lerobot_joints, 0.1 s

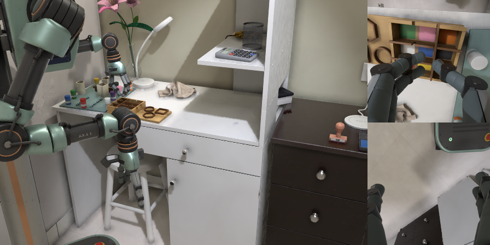R joints -40 9 128 7 -88 -85, 202 -257 764, 0 0 -100, 0 100 0, 126, tips 0 -75 146, 12 74 147, -12 74 147. L joints -10 42 112 46 -91 -35, 388 367 841, 9 -11 -99, -64 76 -14, 9, tips 0 14 145, 12 -13 147, -12 -12 147. Torso joints 749. Base. Camera -95 -1218 1462, 40 81 -43, 89 -46 -2
{"right_j1.pos": -39.9, "right_j2.pos": 8.7, "right_j3.pos": 128.4, "right_j4.pos": 6.7, "right_j5.pos": -88.1, "right_j6.pos": -84.5, "right_grip.pos": 100, "right_thumb_x.pos": 0.0, "right_thumb_y.pos": -74.9, "right_thumb_z.pos": 145.6, "right_index_x.pos": 11.5, "right_index_y.pos": 73.6, "right_index_z.pos": 146.7, "right_middle_x.pos": -11.5, "right_middle_y.pos": 73.6, "right_middle_z.pos": 146.7, "left_j1.pos": -9.8, "left_j2.pos": 41.7, "left_j3.pos": 112.4, "left_j4.pos": 46.0, "left_j5.pos": -90.8, "left_j6.pos": -34.7, "left_grip.pos": 7, "left_thumb_x.pos": 0.0, "left_thumb_y.pos": 13.6, "left_thumb_z.pos": 145.5, "left_index_x.pos": 11.5, "left_index_y.pos": -12.5, "left_index_z.pos": 146.7, "left_middle_x.pos": -11.5, "left_middle_y.pos": -12.4, "left_middle_z.pos": 146.7, "t1.pos": 749.4, "forward.pos": 0.0, "left.pos": 0.0, "turn_left.pos": 0.0}

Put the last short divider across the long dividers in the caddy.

{"right_j1.pos": -39.9, "right_j2.pos": 9.1, "right_j3.pos": 128.3, "right_j4.pos": 7.0, "right_j5.pos": -88.1, "right_j6.pos": -84.4, "right_grip.pos": 100, "right_thumb_x.pos": 0.0, "right_thumb_y.pos": -74.9, "right_thumb_z.pos": 145.6, "right_index_x.pos": 11.5, "right_index_y.pos": 73.6, "right_index_z.pos": 146.8, "right_middle_x.pos": -11.5, "right_middle_y.pos": 73.6, "right_middle_z.pos": 146.8, "left_j1.pos": -9.7, "left_j2.pos": 41.5, "left_j3.pos": 112.6, "left_j4.pos": 45.8, "left_j5.pos": -91.0, "left_j6.pos": -34.7, "left_grip.pos": 7, "left_thumb_x.pos": 0.0, "left_thumb_y.pos": 13.8, "left_thumb_z.pos": 145.5, "left_index_x.pos": 11.5, "left_index_y.pos": -12.9, "left_index_z.pos": 146.8, "left_middle_x.pos": -11.5, "left_middle_y.pos": -12.4, "left_middle_z.pos": 146.8, "t1.pos": 749.4, "forward.pos": 15.2, "left.pos": -23.9, "turn_left.pos": 5.1}
